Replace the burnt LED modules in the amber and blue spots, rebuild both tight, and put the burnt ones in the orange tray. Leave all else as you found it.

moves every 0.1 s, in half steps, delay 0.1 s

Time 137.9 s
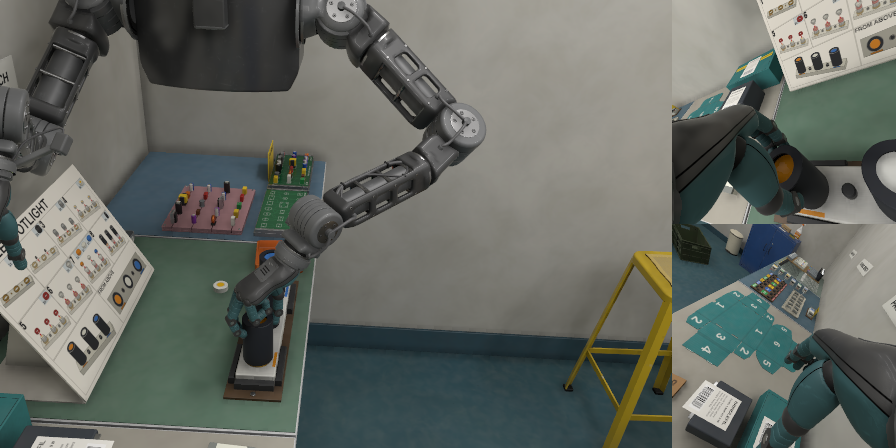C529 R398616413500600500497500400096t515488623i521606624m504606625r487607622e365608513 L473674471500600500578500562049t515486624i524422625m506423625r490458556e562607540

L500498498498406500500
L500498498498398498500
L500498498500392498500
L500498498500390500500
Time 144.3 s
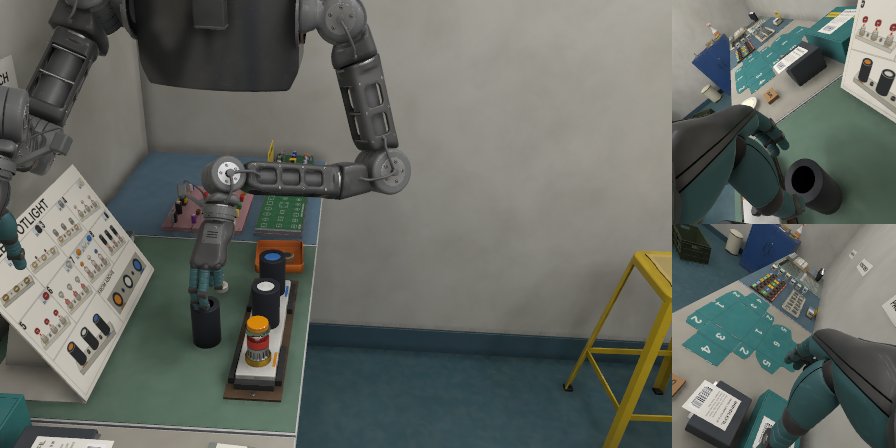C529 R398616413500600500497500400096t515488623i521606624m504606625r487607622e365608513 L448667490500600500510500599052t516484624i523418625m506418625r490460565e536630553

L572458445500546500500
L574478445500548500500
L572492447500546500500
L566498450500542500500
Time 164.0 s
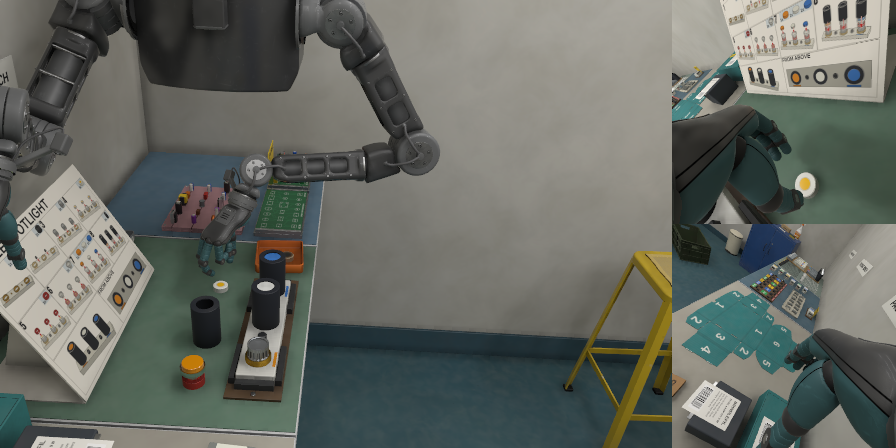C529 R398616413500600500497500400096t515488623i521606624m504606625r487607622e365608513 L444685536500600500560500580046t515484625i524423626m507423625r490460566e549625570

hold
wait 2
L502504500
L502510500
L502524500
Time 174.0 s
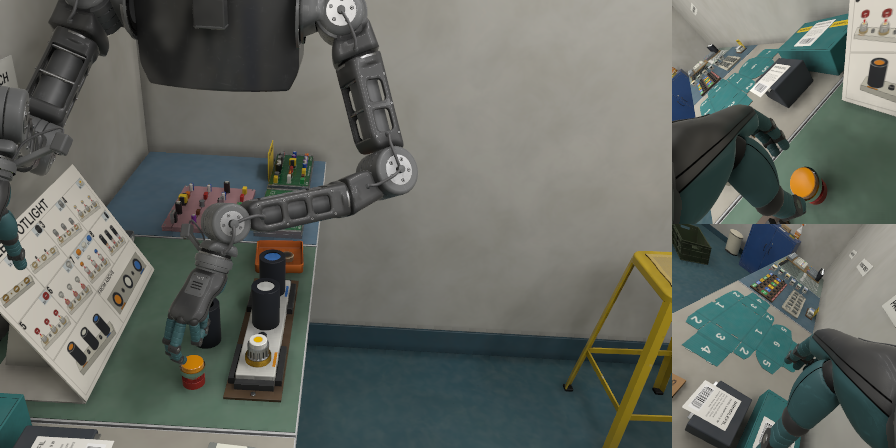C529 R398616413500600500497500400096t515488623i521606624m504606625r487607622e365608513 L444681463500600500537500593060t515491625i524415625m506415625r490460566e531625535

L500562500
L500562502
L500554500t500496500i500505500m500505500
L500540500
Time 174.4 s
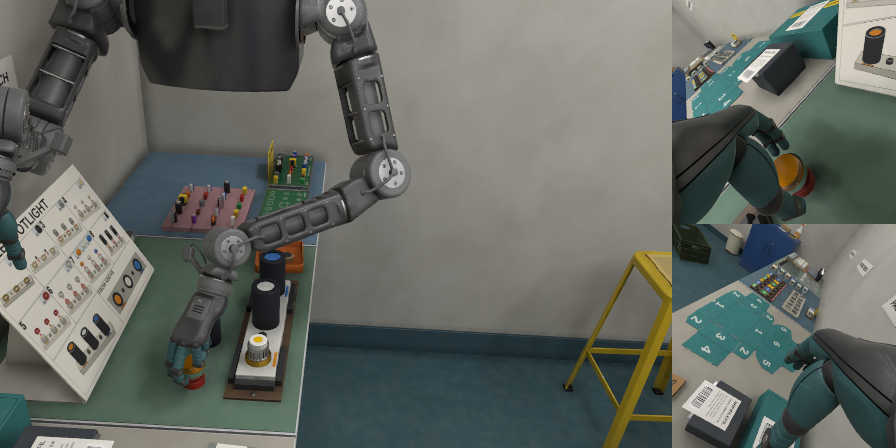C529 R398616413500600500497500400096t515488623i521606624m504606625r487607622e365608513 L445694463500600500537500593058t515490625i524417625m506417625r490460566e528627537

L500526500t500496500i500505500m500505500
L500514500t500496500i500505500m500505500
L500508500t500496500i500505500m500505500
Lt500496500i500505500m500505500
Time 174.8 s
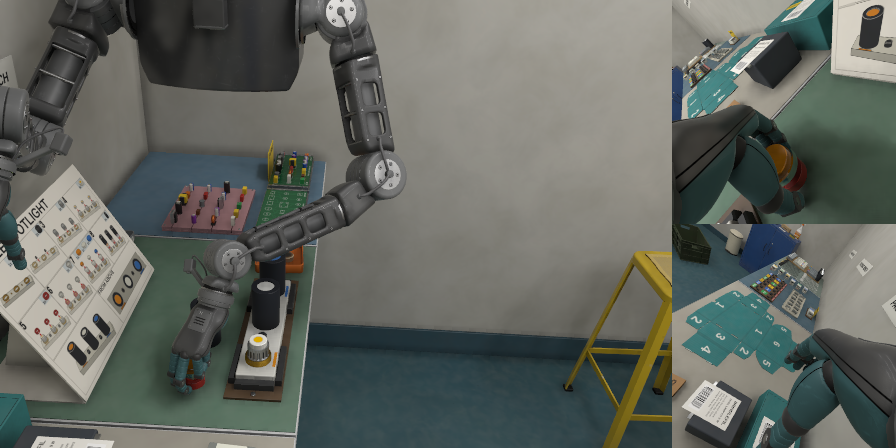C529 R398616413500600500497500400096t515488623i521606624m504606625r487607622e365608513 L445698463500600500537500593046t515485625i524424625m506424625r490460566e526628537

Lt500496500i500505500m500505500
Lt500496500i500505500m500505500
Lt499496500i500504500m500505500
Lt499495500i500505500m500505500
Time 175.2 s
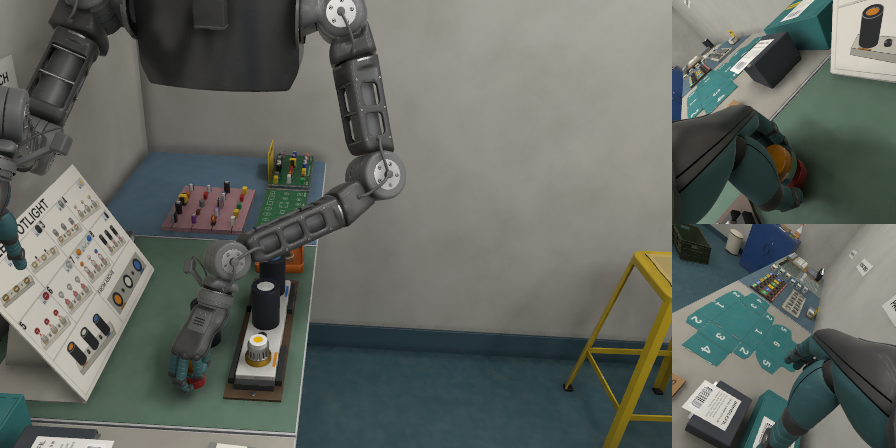C529 R398616413500600500497500400096t515488623i521606624m504606625r487607622e365608513 L444698463500600500537500593037t515481625i524429625m506429625r490460566e526628537

Lt500497500i500501500m500501500
Lt501491498i499503499m500503498r500500499
Lt502486497i499505499m500505498r500500497
Lt502485497i499506499m500506498
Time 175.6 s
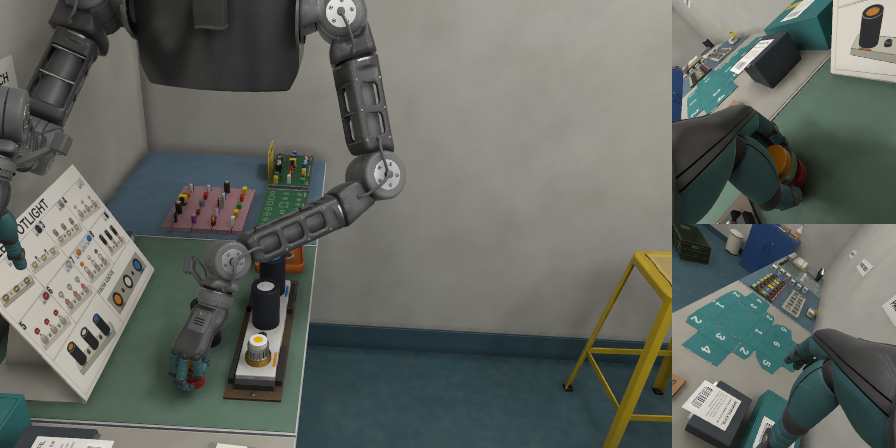C529 R398616413500600500497500400096t515488623i521606624m504606625r487607622e365608513 L445698463500600500537500593034t515479624i524430625m506430625r490460564e526628537

Lt501485497i499508498m500508498r500500497
Li499509498r500500497
hold
Lr500500497
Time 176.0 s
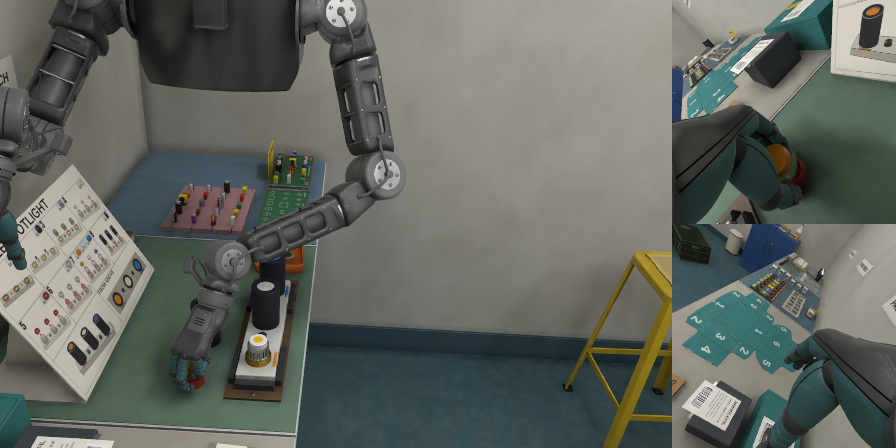C529 R398616413500600500497500400096t515488623i521606624m504606625r487607622e365608513 L445698463500600500537500593034t516479624i524430625m507430625r490460560e526628537

hold
Lr500499497
hold
L500498500
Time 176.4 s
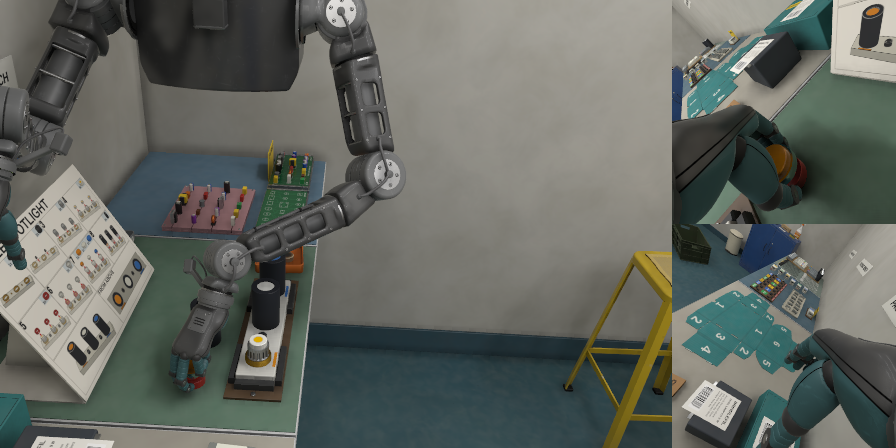C529 R398616413500600500497500400096t515488623i521606624m504606625r487607622e365608513 L445698463500600500537500593034t516479624i524430625m507431625r490459557e526628537

L500492500r500499499
L500484500
L500470500
L502454500r500499499e516490489
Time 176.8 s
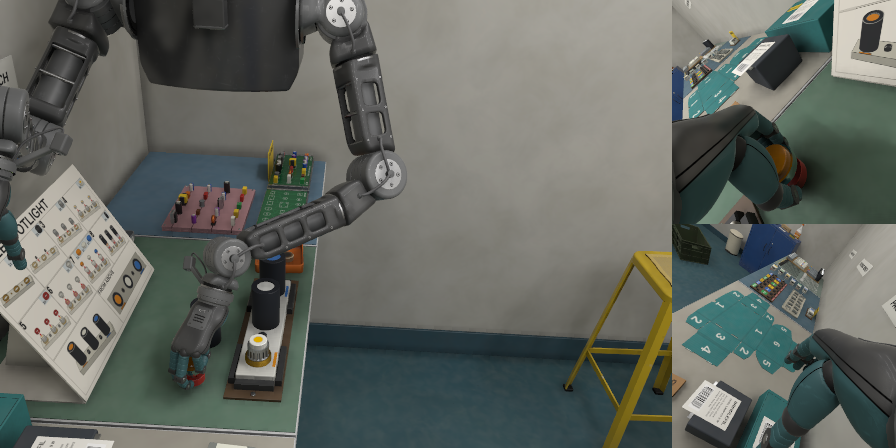C529 R398616413500600500497500400096t515488623i521606624m504606625r487607622e365608513 L444695463500600500537500593034t516479624i524430625m507431625r490458556e527628537

L510440500500502500500
L520434505500504500500
L540432513500510500500
L557434518502516500500
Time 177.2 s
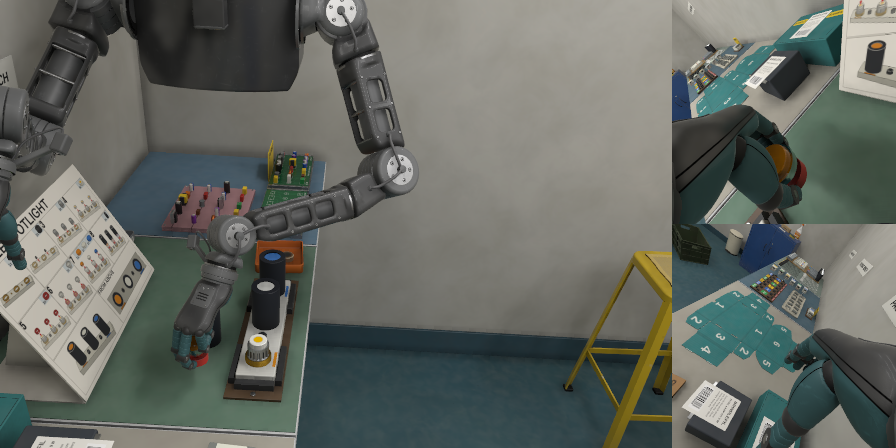C529 R398616413500600500497500400096t515488623i521606624m504606625r487607622e365608513 L449681464500600499541501591034t516479624i524430625m507431625r490457555e536624536

L575444523502520498500
L581456525500522500500
L579476525500520500500
L573490523500518500500
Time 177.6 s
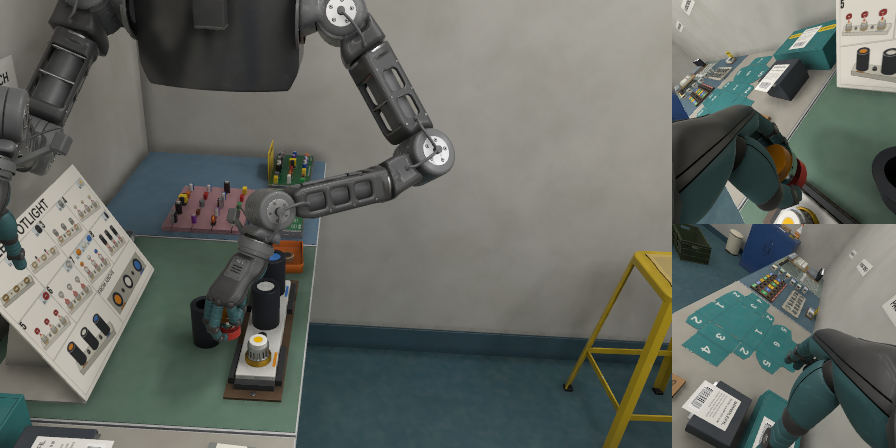C529 R398616413500600500497500400096t515488623i521606624m504606625r487607622e365608513 L465672469500600499554500584034t516479624i524430625m507431625r490457555e554614540

L551498518502514500500
L534500511502510500500
L514500505
L506500500
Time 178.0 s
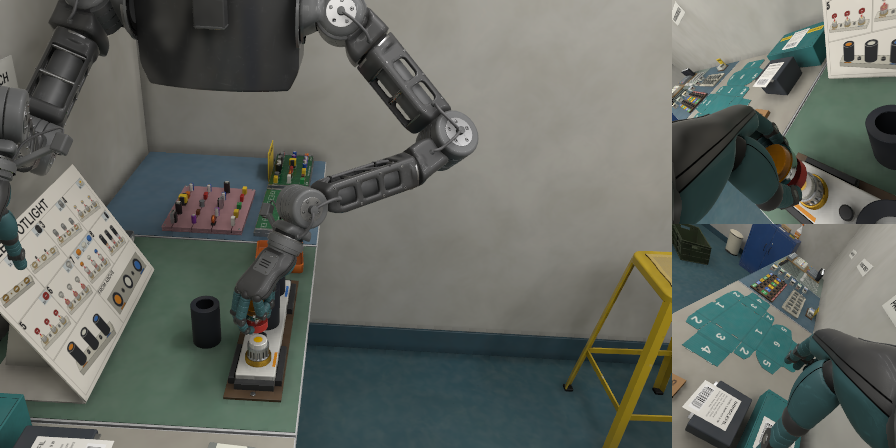C529 R398616413500600500497500400096t515488623i521606624m504606625r487607622e365608513 L473671472500600500560500580034t516479624i524430625m507431625r490457555e561609542

hold
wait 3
L500504500
L500508498
L500512498
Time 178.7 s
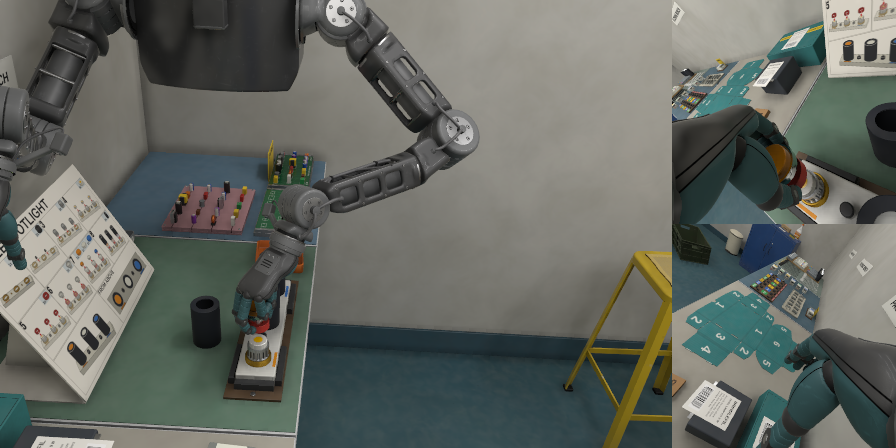C529 R398616413500600500497500400096t515488623i521606624m504606625r487607622e365608513 L473672472500600500560500580034t516479624i524430625m507431625r490457555e561609542

L500512498
L500510498
L500510500
L500510500
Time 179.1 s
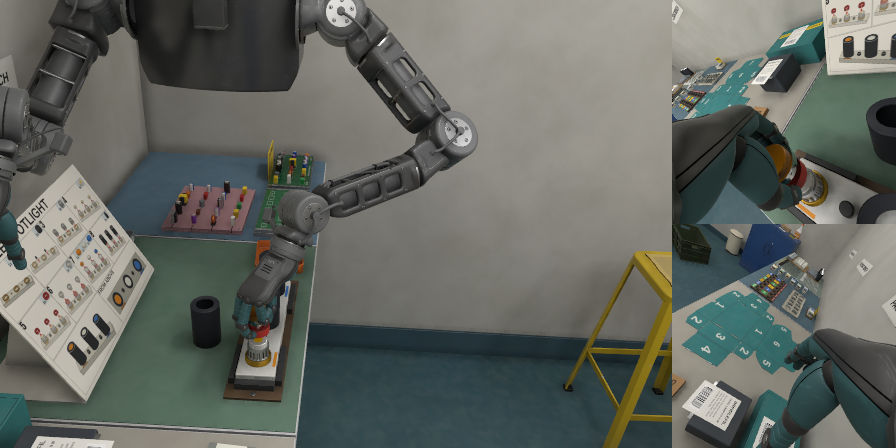C529 R398616413500600500497500400096t515488623i521606624m504606625r487607622e365608513 L473674471500600500560500580034t516479624i524430625m507431625r490457555e561609542

L500510500
L500510500e500498496
L500510500
L502508498
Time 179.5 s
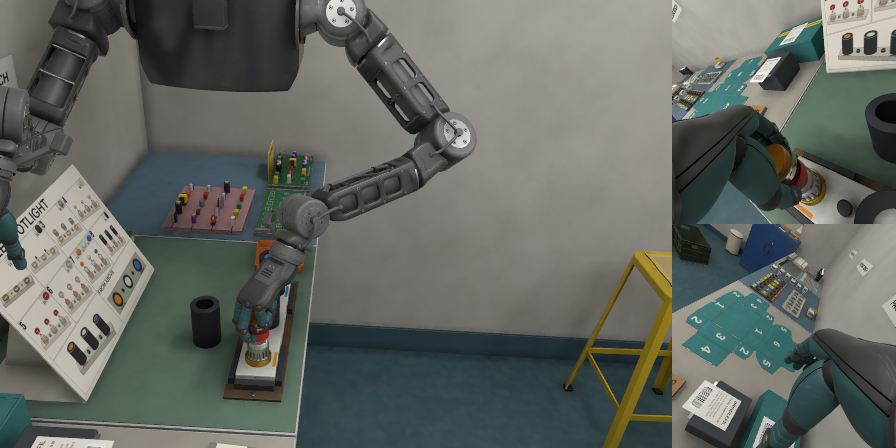C529 R398616413500600500497500400096t515488623i521606624m504606625r487607622e365608513 L473677471500600500560500580034t516479624i524430625m507431625r490457555e560610542

L500510500
L500512500
L500510500
L500510500
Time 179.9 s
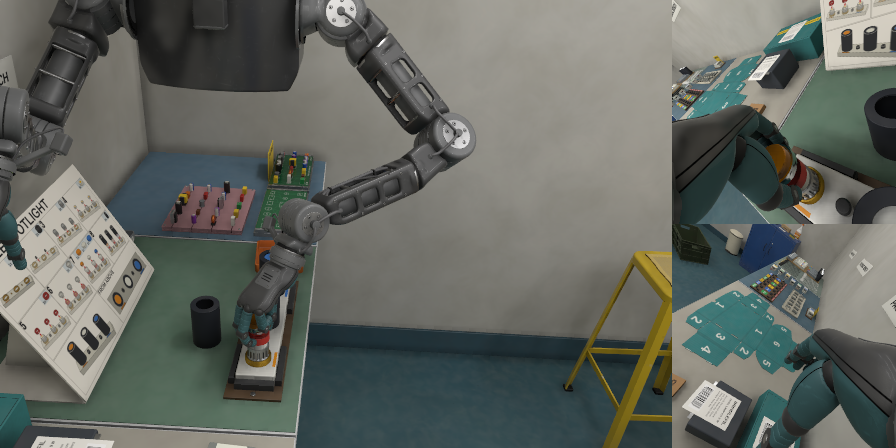C529 R398616413500600500497500400096t515488623i521606624m504606625r487607622e365608513 L473679471500600500560500580034t516479624i524430625m507431625r490457555e560610542

L500510500
L500510500
L500510500
hold
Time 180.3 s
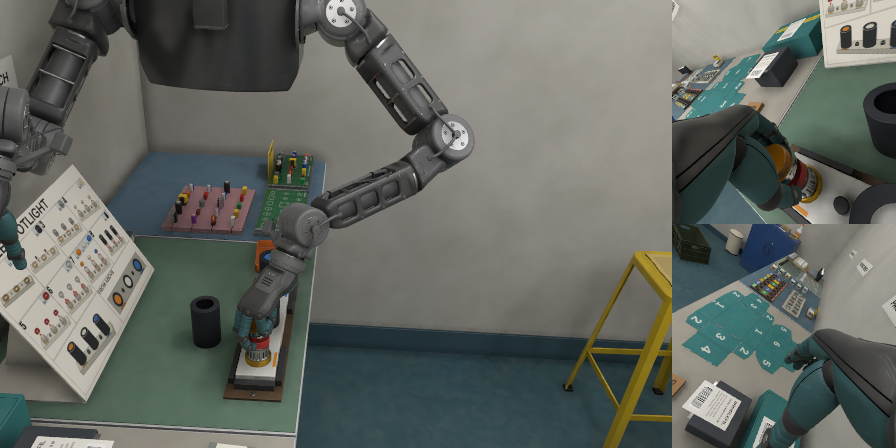C529 R398616413500600500497500400096t515488623i521606624m504606625r487607622e365608513 L473681471500600500560500580034t516479624i524430625m507431625r490457555e559611542

hold
L500500500
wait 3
L500502502t500487497i500506498m499506498
Lt500495499i500503499m500503499
Lt500501500i500499500m500499500
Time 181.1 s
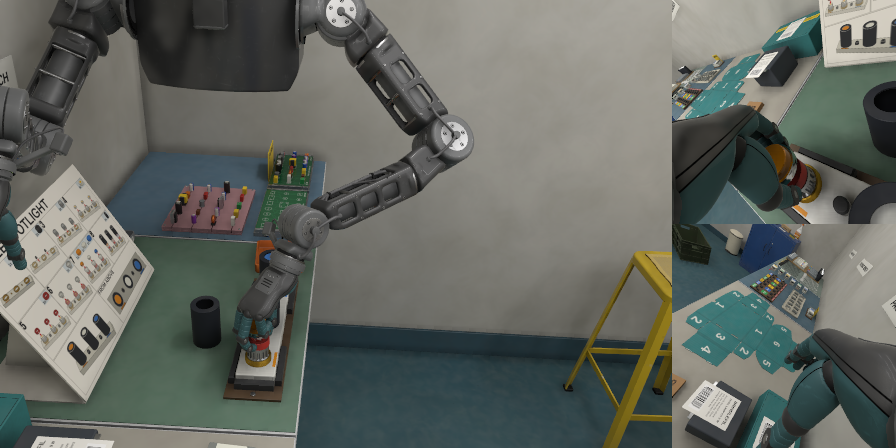C529 R398616413500600500497500400096t515488623i521606624m504606625r487607622e365608513 L473681471500600500560500580034t515480624i524430625m506431625r490457555e559611543

Lt500502500i500497500m500497500
L500502500t500504500i500495500m500495500
Lt500512500i500487500m500485500r500501504
L498494500t500510500m500487500r500503506
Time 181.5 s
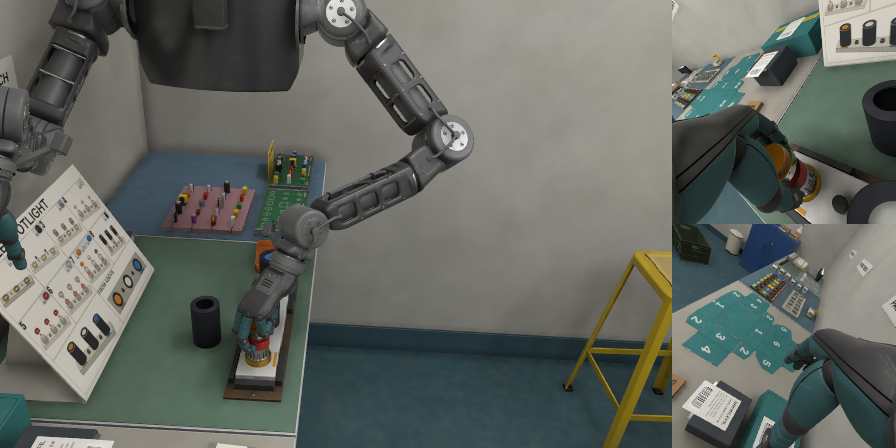C529 R398616413500600500497500400096t515488623i521606624m504606625r487607622e365608513 L473682471500600500560500580047t515486624i524423625m506423625r490458556e559611543

L500482500t500506500m500492500r500503507
L500460500t500501500r500501506
L500442500t500504500i500495500m500496500
L498436502500498500500t500506500i500493500m500493500r500499503
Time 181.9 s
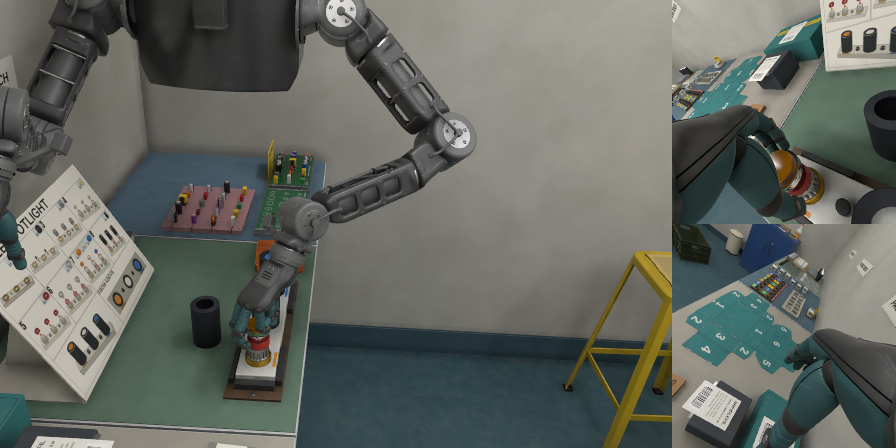C529 R398616413500600500497500400096t515488623i521606624m504606625r487607622e365608513 L473674471500600500560500580063t515492625i524415625m506414625r490460564e561609542

L492442508500494500500
L469462523500482500500m500497500r500500501
L447484538500470500500
L426496553500456500500
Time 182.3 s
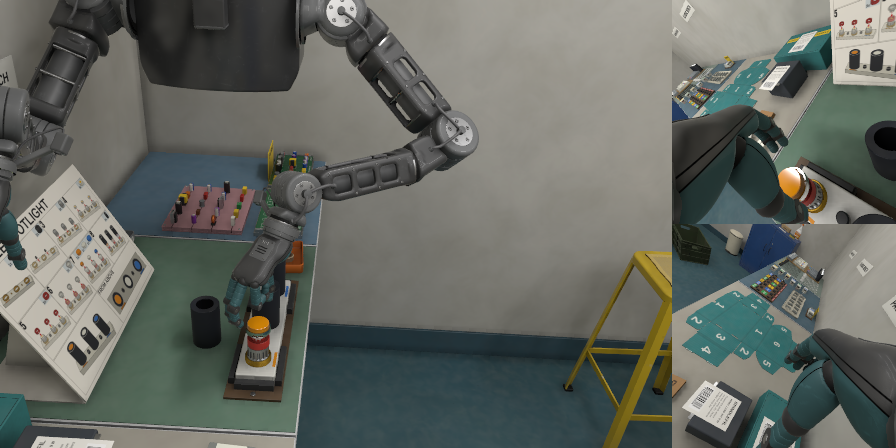C529 R398616413500600500497500400096t515488623i521606624m504606625r487607622e365608513 L469666474500600500552500585073t515497624i524409625m506409625r490460566e561609542

L418498561500448500500
L414498565500446500500e399576520
L418500561500452500500
L438500546500462498500
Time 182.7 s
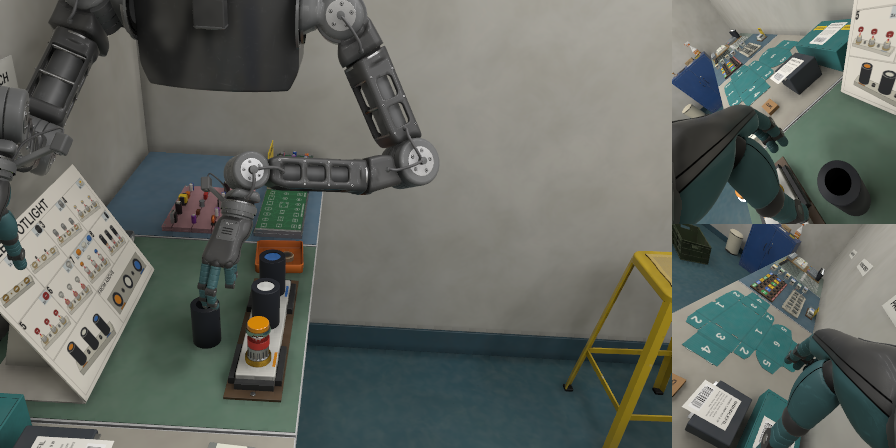C529 R398616413500600500497500400096t515488623i521606624m504606625r487607622e365608513 L452665487499600500519500598073t515497624i524409625m506409625r490460566e544624547

L461500529500476498500
L483500513500488500500
L496500504
hold
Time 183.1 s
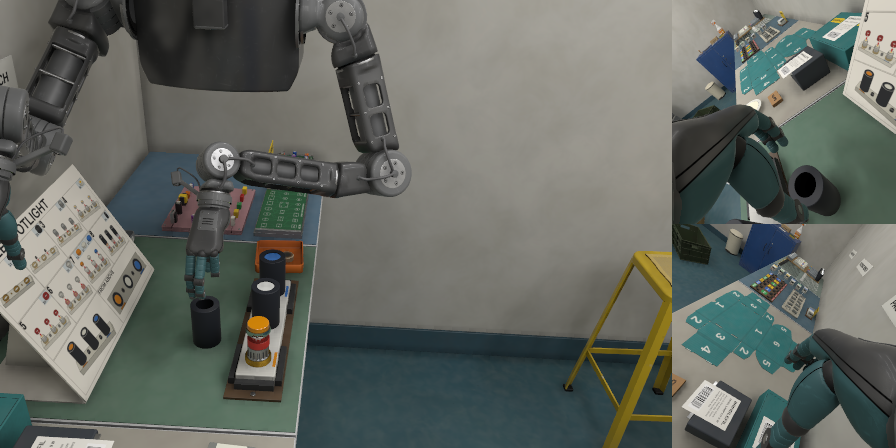C529 R398616413500600500497500400096t515488623i521606624m504606625r487607622e365608513 L445665493500600500503500600073t515497624i524409625m506409625r490460566e531631550

hold
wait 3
L500500498
hold
hold
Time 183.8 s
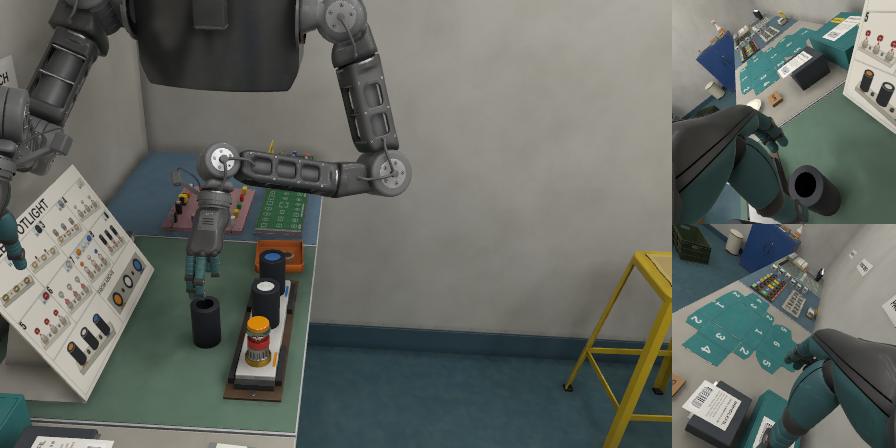C529 R398616413500600500497500400096t515488623i521606624m504606625r487607622e365608513 L445665492500600500503500600073t515497624i524409625m506409625r490460566e531631549

hold
L502506500
L502514500
L502532500500500498500
L500548500
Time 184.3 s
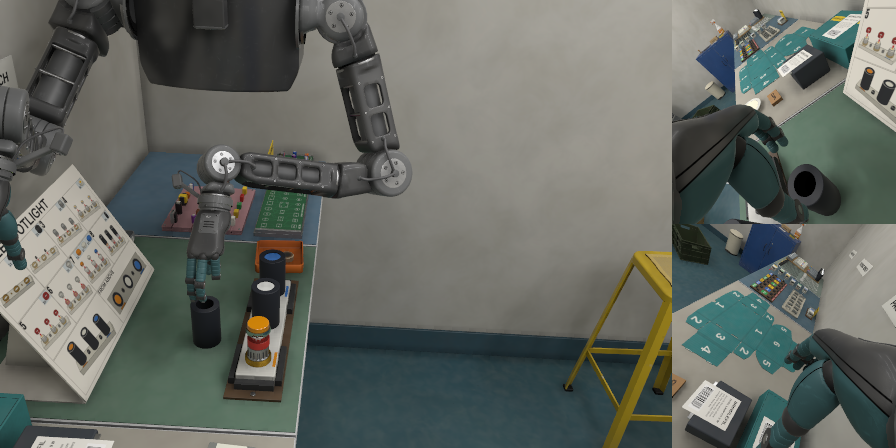C529 R398616413500600500497500400096t515488623i521606624m504606625r487607622e365608513 L445668492500600500503500600073t515497624i524409625m506409625r490460566e531631550

L500558502
L500560502t500495500i500506500m500505500
L500548500
L500534500i500506500m500505500e502498500
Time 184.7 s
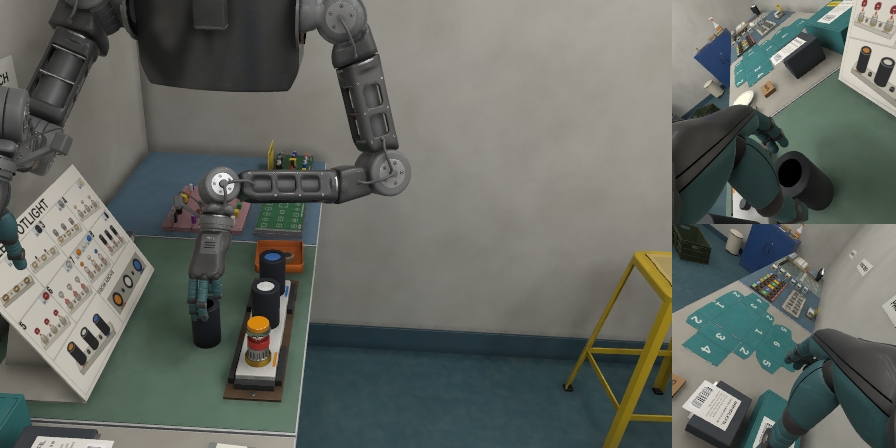C529 R398616413500600500497500400096t515488623i521606624m504606625r487607622e365608513 L445680492501600500503500600066t515494624i524414625m506412625r490460566e531632553

L500518500t500496500i500506500m500505500
L500510498t500496500i500506500m500505500
Lt500496500i500506500m500505500
L500500500t500496500i500505500m500505500
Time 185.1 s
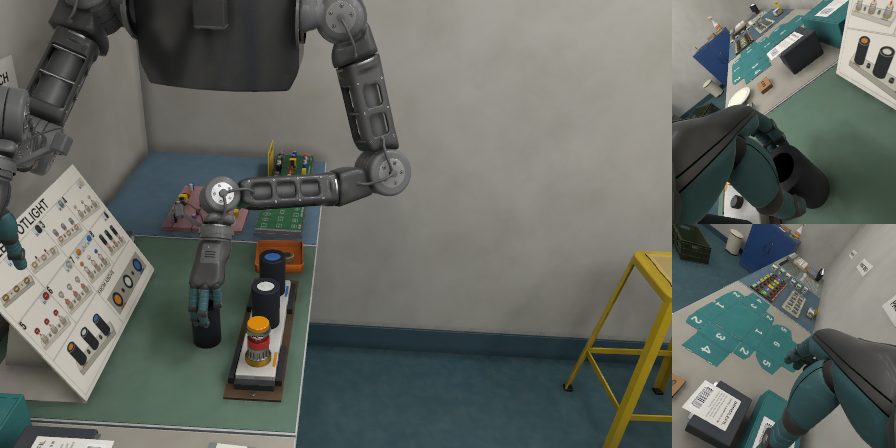C529 R398616413500600500497500400096t515488623i521606624m504606625r487607622e365608513 L445683492500600500503500600055t515490624i524421625m506418625r490460566e531632552

Lt500496500i500505500m500505500
Lt500501500i500499500m500505500
L500500500m500505500
Lt500496500i499502500m500501500
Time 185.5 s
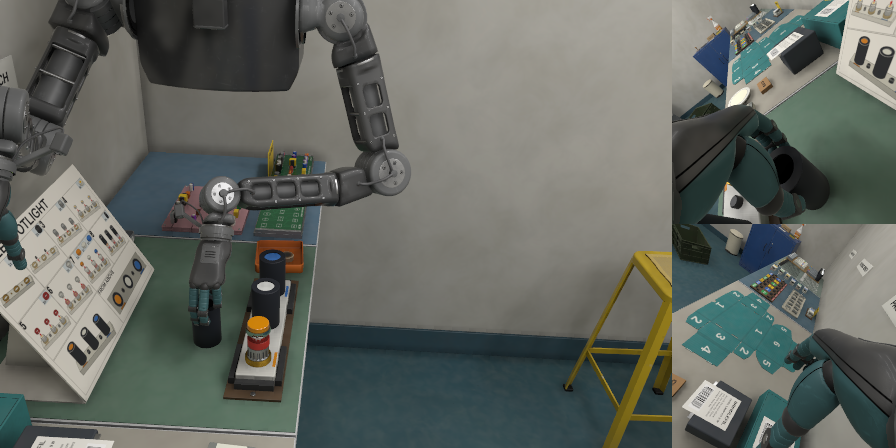C529 R398616413500600500497500400096t515488623i521606624m504606625r487607622e365608513 L445683492500600500503500600053t515490625i524421625m506423626r490460566e531632552

Lt500487499i499506500m500503499r500500498
Lt501480498i499509499m500506498r500500497
Li499509499m500508498r500500497
Lt501481497i499511498m500509497r500500497
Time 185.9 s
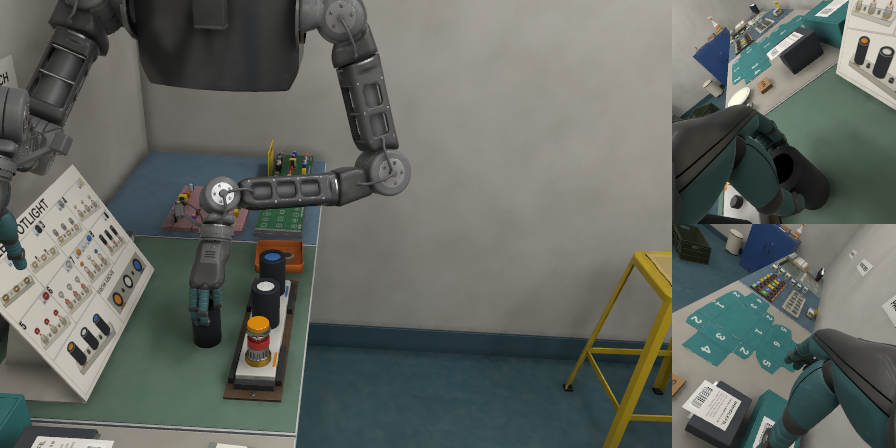C529 R398616413500600500497500400096t515488623i521606624m504606625r487607622e365608513 L445683492500600500503500600049t515487625i524423625m506423625r490460563e531632552

Lr500500497
Lm500509498r500500497
Lr500500497
hold
Li499510499r500499497
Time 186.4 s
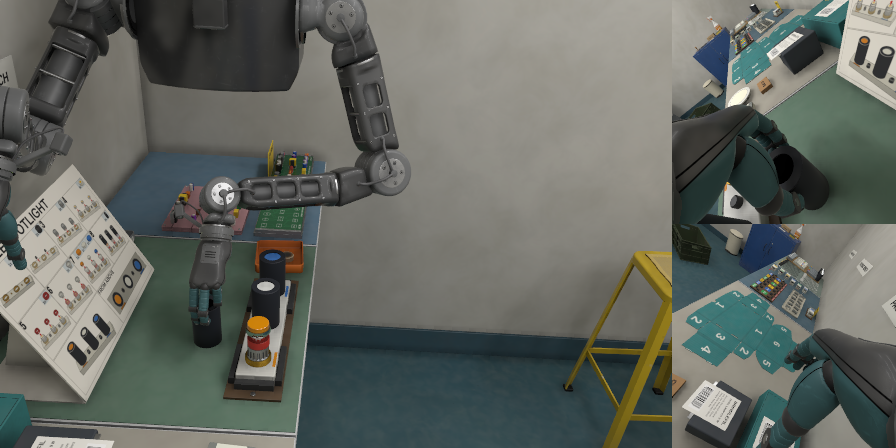C529 R398616413500600500497500400096t515488623i521606624m504606625r487607622e365608513 L445683492500600500503500600049t515487624i524424625m506424625r490460559e531632552

L500498500
L500496500
L500488500r500499499
L500478500
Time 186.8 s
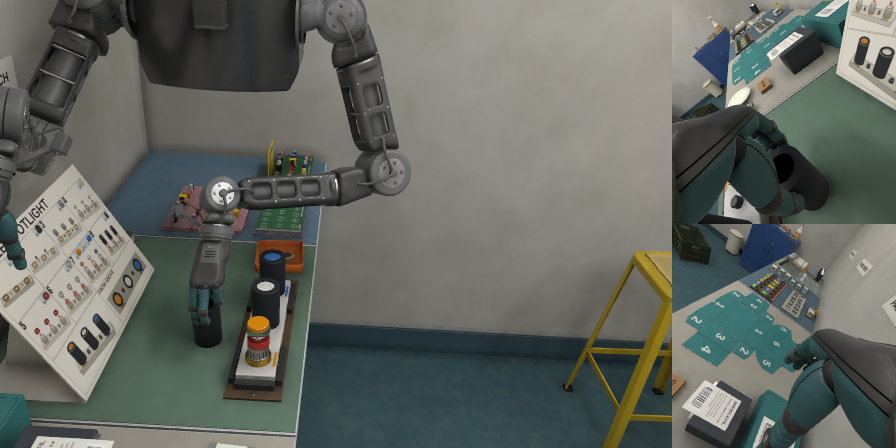C529 R398616413500600500497500400096t515488623i521606624m504606625r487607622e365608513 L445682492500600500503500600049t515487624i524423626m506423625r490459557e531632552

L500456500
L500434498
L504416494500498500500
L512410488500494500500e501494478
